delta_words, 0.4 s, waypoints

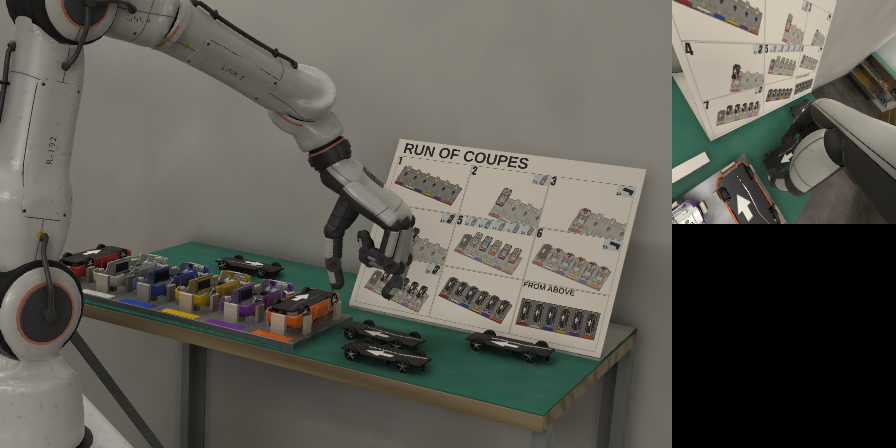R 63 426 1560, -12 99 4, 99 12 -7, 35, tips 21 28 177, 22 105 178, 9 62 105, -14 57 94, -30 56 84. Base. Camera 497, 1 21 98, 100 -5 0

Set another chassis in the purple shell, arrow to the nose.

R right 81 up 1 near 22 tipaway 2 ccw 26 tipright 4 open 1t500500500i500500500m500500500r500500499l500500500
